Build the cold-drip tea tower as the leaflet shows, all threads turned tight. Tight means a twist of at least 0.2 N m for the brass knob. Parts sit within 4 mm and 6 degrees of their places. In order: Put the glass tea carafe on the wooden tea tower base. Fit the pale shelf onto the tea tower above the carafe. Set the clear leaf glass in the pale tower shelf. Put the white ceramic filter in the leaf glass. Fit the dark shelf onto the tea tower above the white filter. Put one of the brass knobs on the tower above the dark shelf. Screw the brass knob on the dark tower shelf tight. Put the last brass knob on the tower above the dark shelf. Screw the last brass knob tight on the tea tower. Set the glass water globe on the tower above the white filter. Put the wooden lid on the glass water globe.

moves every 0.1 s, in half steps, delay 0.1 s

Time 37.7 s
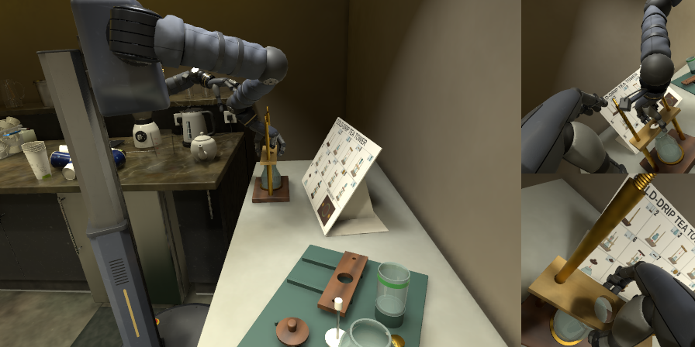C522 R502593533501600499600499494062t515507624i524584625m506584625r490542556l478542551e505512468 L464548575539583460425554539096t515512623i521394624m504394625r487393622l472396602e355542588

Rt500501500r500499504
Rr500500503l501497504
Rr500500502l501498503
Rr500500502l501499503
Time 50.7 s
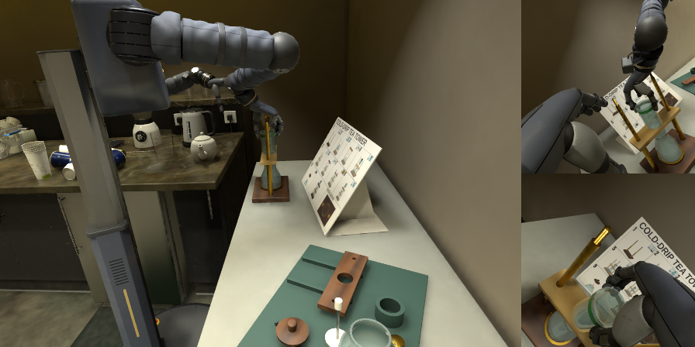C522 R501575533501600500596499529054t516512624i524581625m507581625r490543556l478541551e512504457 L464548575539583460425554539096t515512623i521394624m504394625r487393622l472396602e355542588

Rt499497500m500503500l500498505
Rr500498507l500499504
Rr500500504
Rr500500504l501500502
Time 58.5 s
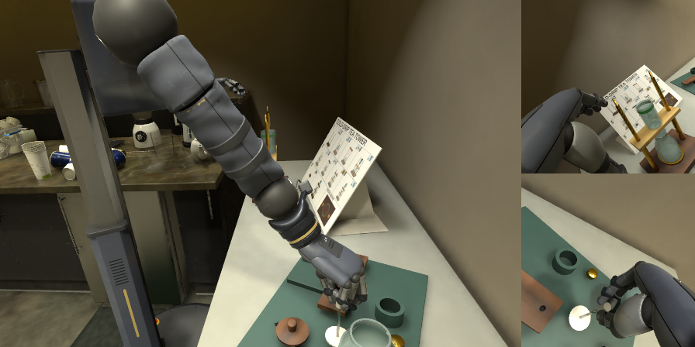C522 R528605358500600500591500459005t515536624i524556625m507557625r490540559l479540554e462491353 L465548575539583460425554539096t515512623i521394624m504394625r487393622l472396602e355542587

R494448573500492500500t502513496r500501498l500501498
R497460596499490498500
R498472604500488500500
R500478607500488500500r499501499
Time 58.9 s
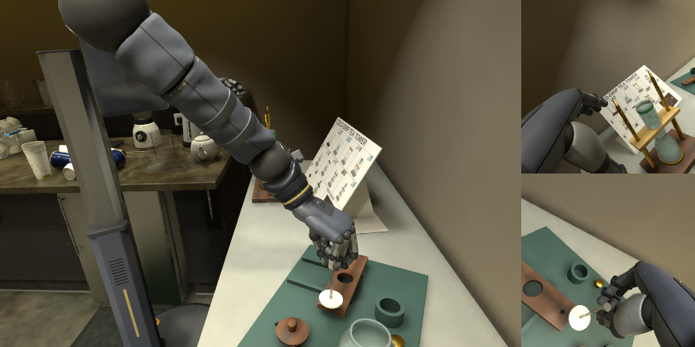C522 R526593372501600499593499464005t515536624i524556625m507557625r490542557l478541551e457487352 L464548575539583460425554539096t515512623i521394624m504394625r487393622l472396602e355542588

R500478607500488500500
R500478607500488500500
R498478608500488500500
R501478608500488500500
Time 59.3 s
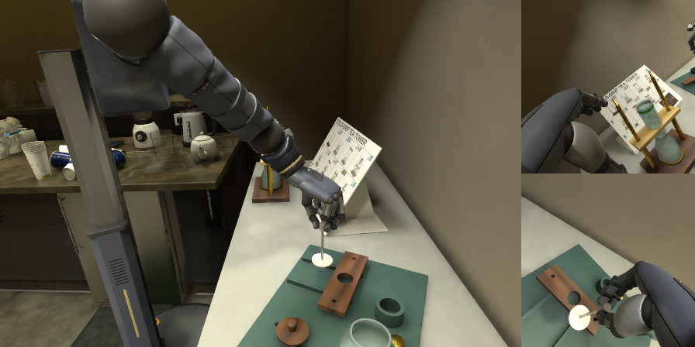C522 R526587396501600499596499473005t515536624i524556625m507557625r490542556l478541551e463489353 L464548575539583460425554539096t515512623i521394624m504394625r487393622l472396602e355542588

R503478607500488500500
R503476607500488500500
R503472604500488500500
R503470604501488502500e566516542
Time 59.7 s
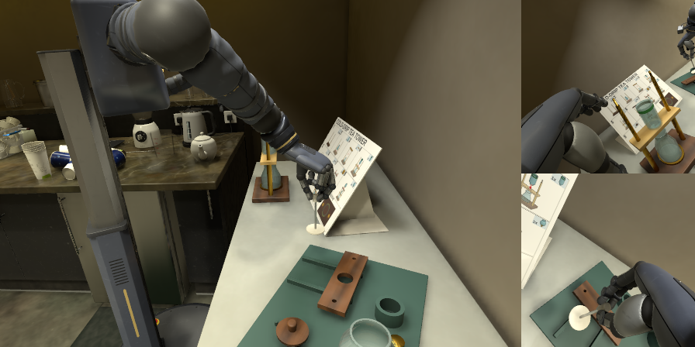C522 R527582419501600498598498481005t515536624i524556625m507557625r490542556l478541551e475495359 L464548575539583460425554539096t515512623i521394624m504394625r487393622l472396602e355542588

R502468606500488500500
R502466606500488500500
R500466604500490500500
R501462601502490499500
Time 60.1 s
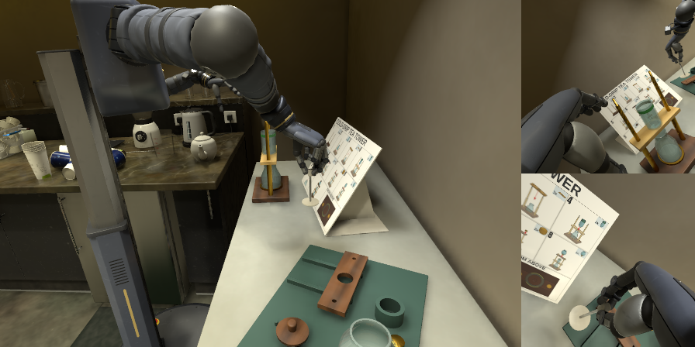C522 R527574442501600499600499490005t515536624i524556625m507557625r490542556l478541551e489499370 L464548575539583460425554539096t515512623i521394624m504394625r487393622l472396602e355542588

R498460601502488499500e562500573
R495460601500488500500e562492579
R495458601500488500500
R492458600500488500500
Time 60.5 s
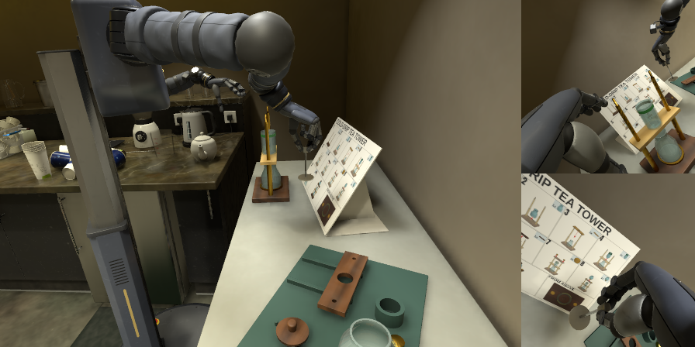C522 R526566464502600499600498499005t515536624i524556625m507557625r490542556l478541551e503499386 L464548575539583460425554539096t515512623i521394624m504394625r487393622l472396602e355542588

R489458600500488500500
R484456599500488500500e539484592
R480458597500488500500e534468595
R475458598502488499500e527466596
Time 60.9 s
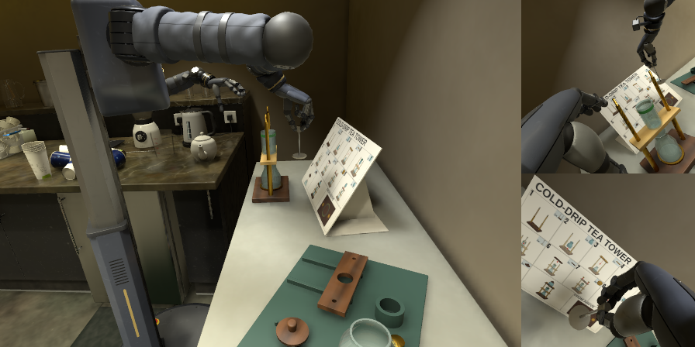C522 R524556486502600499600498508005t515536624i524556625m507557625r490542556l478541551e513498405 L465548575539583460425554539096t515512623i521394624m504394625r487393622l472396602e355542588

R471460596502488499500
R466462596500488500500
R460464595500488500500
R453466593500488500500e500482597
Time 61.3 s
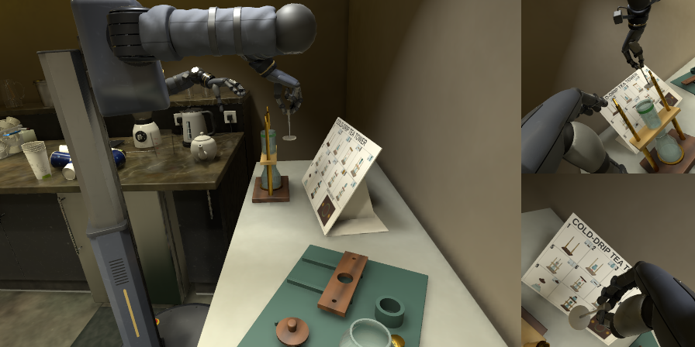C522 R518547507502600499599498517005t515536624i524556625m507557625r490542556l478541551e517493427 L464548575539583460425554539096t515512623i521394624m504394625r487393622l472396602e355542588

R448472589502488499500i499493498m499492497r500501500e493480595
R443482583502488499500
R442494571500490500500
R457518546500494500500
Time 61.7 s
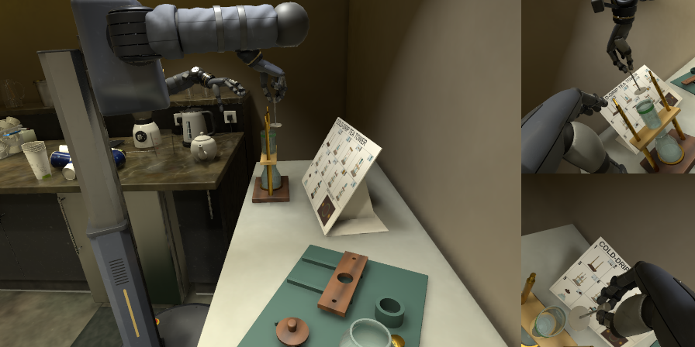C522 R507540527503600499597497526005t516536624i524555626m506557625r490543556l478541551e516490447 L464548575539583460425554539096t515512623i521394624m504394625r487393622l472396602e355542588

R478534520
R494528505
hold
hold
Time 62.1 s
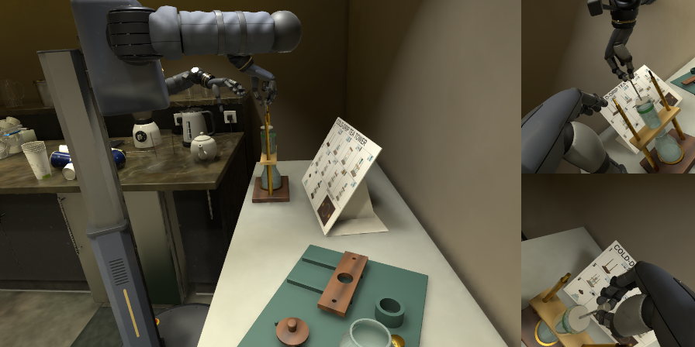C522 R500545533503600499596497528005t516536624i524555626m506556625r490543556l478541551e514493456 L464548575539583460425554539096t515512623i521394624m504394625r487393622l472396602e355542587

hold
R497502500500498497500
R497506500
R499510498500498497500
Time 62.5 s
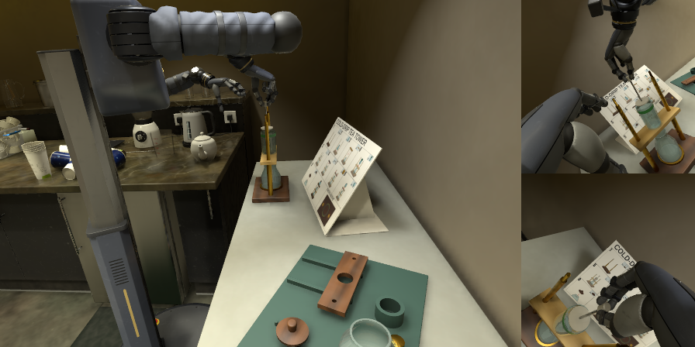C522 R500545533504600500596497529005t516536624i524555626m506556625r490543556l478541551e514493455 L464548575539583460425554539096t515512623i521394624m504394625r487393622l472396602e355542587

R502516499
R502516499
R500514500
R500510500
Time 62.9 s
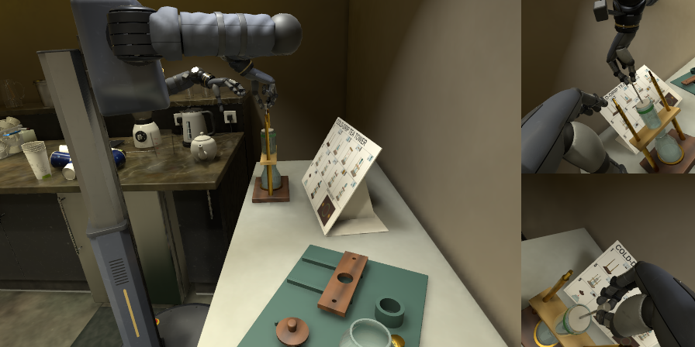C522 R500547533505600500595495529005t516536624i524555626m506556625r490543556l478541551e514494455 L464548575539583460425554539096t515512623i521394624m504394625r487393622l472396602e355542587

hold
hold
hold
hold
R499532498499500498500e496510508
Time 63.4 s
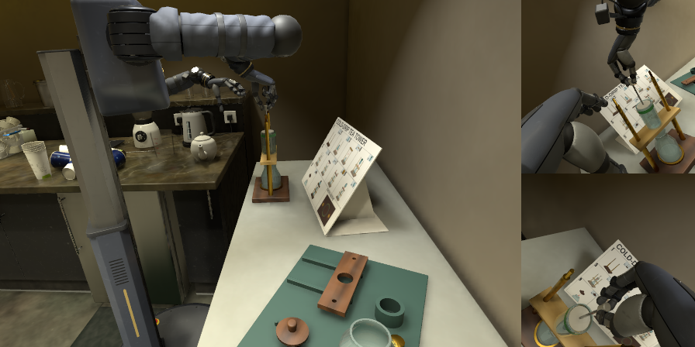C522 R500548533505600500595495529005t516536624i524555626m506556625r490543556l478541551e514495455 L464548575539583460425554539096t515512623i521394624m504394625r487393622l472396602e355542587

R497564500e495526509
R497574502499502498500e495530509
R498568501499502498500
R497556500499500498500
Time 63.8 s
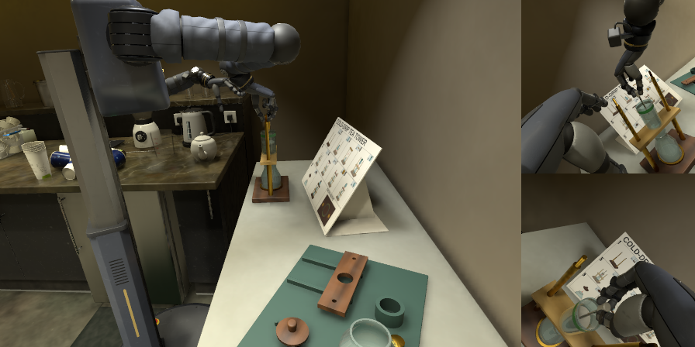C522 R500561533506600498596495529005t516536624i524555626m506556625r490543556l478541551e513499457 L464548575539583460425554539096t515512623i521394624m504394625r487393622l472396602e355542588

R499538498
R500520500
hold
hold
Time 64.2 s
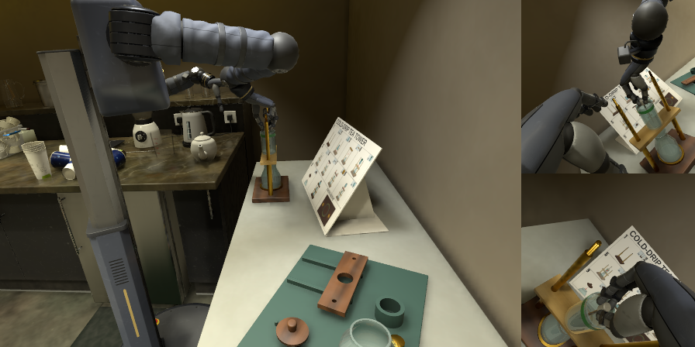C522 R500567533507600498596494529004t516536624i524555626m506556625r490543556l478541551e512504458 L464548575539583460425554539096t515512623i521394624m504394625r487393622l472396602e355542588

hold
Rt500510497i499496498m500495497
Rt500503499i500499499m500498499
Rt500499500i500501500m500501500
Rt500498500i500502500m500502500
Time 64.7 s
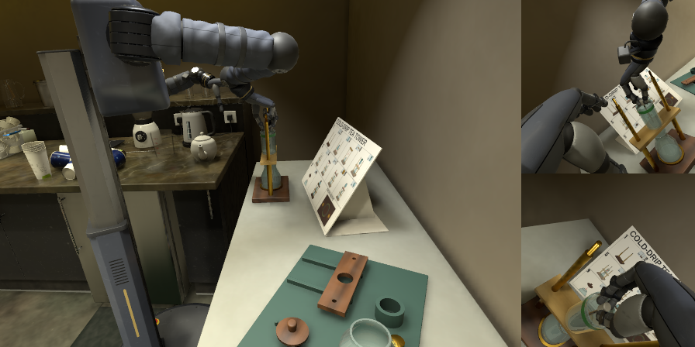C522 R500567533507600498596494529006t515535624i525556625m506557625r490543556l478541551e512504458 L464548575539583460425554539096t515512623i521394624m504394625r487393622l472396602e355542588

Rt500497500i500503500m500503500
Rt500496500i500504500m500504500
Rt500494500i499509500m500507500r500498503l500500503
Rt500496500i499507500m500505500r500497504l500499503
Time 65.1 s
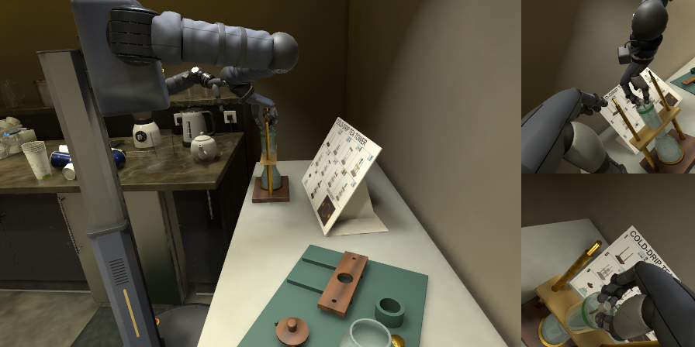C522 R500567533507600498596494529014t515532624i525560625m506561625r490543556l478541551e512504458 L464548575539583460425554539096t515512623i521394624m504394625r487393622l472396602e355542588

Rr500499505l501498506
Ri500501500r500499503l500499503
Rr500500502l500500503
Rr500500502l500500502
Rr500500502
